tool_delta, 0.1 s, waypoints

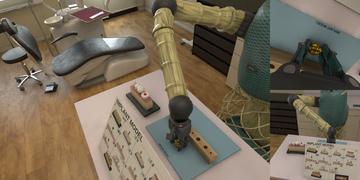R 104 763 482, 0 100 0, -53 0 85, 38. Base. Camera 794, -8 66 74, 99 12 0

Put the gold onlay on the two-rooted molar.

R498525471500500484490 B500500500
